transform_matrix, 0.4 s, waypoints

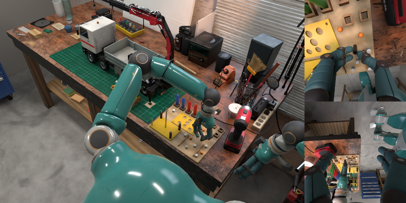R 360 -191 989, 4 33 -94, -99 12 0, 110, tips 0 -64 146, 12 63 147, -12 63 147. L 469 26 869, -1 1 -100, -39 -92 0, 8, tips 0 12 146, 12 -13 146, -12 -13 146. Base. Camera -227 -184 1735, 60 41 -69, 57 -82 0
right matrix: -0.116 -0.992 0.042 0.360 -0.936 0.124 0.330 -0.191 -0.333 -0.001 -0.943 0.989; gripper: 0.110; thumb: 0.000 -0.064 0.146; index: 0.012 0.063 0.147; middle: -0.012 0.063 0.147
left matrix: 0.919 -0.393 -0.006 0.469 -0.393 -0.919 0.008 0.026 -0.008 -0.005 -1.000 0.869; gripper: 0.008; thumb: 0.000 0.012 0.146; index: 0.012 -0.013 0.146; middle: -0.012 -0.013 0.146
base: 0.000 0.000 0.000

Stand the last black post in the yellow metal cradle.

right matrix: -0.116 -0.992 0.042 0.361 -0.936 0.124 0.330 -0.191 -0.333 -0.001 -0.943 0.990
left gripper: 0.003; thumb: 0.000 0.010 0.146; index: 0.012 -0.014 0.146; middle: -0.012 -0.005 0.146
